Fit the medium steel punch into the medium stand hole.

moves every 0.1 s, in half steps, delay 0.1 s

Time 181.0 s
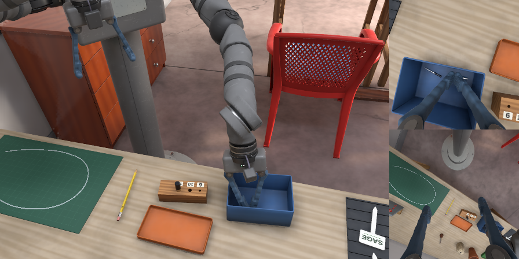C544 R437614429500600500589500545124e358568407 L523687367507594466401512511000e522614473

L504478526500502500518
L500474511502514496500
L498480504505530489500
L498490499507548483500
L496494498508562480500
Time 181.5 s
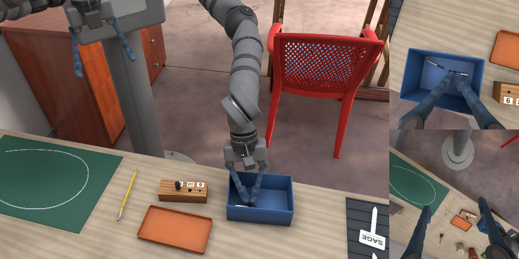C544 R437614429500600500590500545124e358568407 L524684371508594466403515520006e527613476

L496496498509568478500
L496496498510572476500
L496494498510572476500
L494496498510574476500
L494496498509574478500
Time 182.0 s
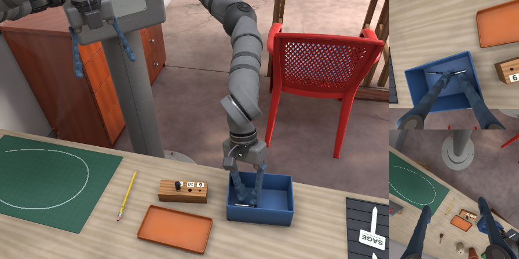C544 R437614429500600500590500545124e358568407 L523683371507595469427526563018e525609473

L494496498509574478500
L496496498509572478500
L496496498509572478500
L496496498508574480500
L497494497510574480500
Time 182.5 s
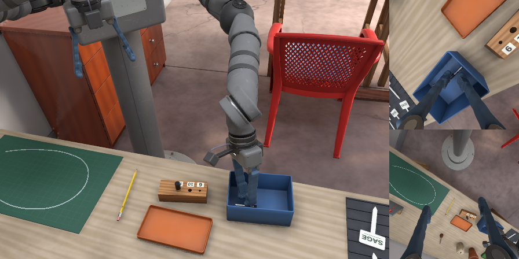C544 R437614429500600500589500545124e358568407 L522683370507596472472529591018e523606471

L496496498510568482500
L496496498507558483500
L496498498505540489500
hold
L500500500
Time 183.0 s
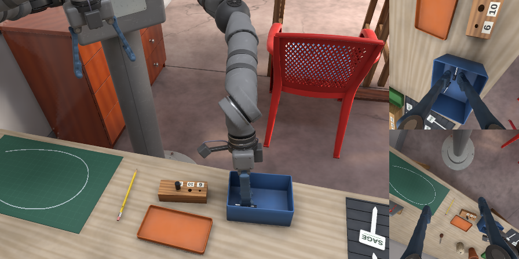C544 R437614429500600500589500545124e358568407 L521682370506596474514525596018e520604469

hold
hold
L500500500500500500500
L500506500
L502518501
L503528499502502501493
